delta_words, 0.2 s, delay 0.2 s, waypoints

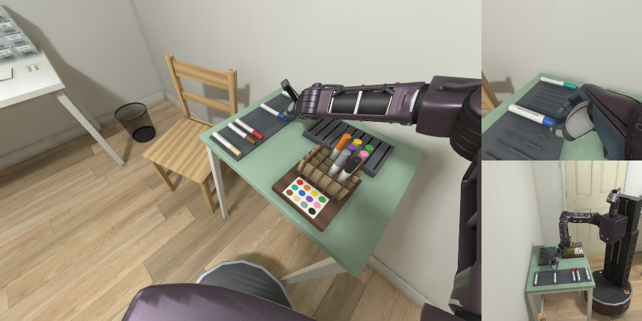R 159 369 494, -41 81 42, 73 1 69, 10, tips 12 23 104, 13 55 105, 6 36 62, -8 34 55, -17 32 50. Base. Camera 409, 0 79 61, 100 0 0

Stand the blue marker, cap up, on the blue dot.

R left 1 down 12 tipright 1 open 1t500500500i500500500m500500500l500500500 B500500500
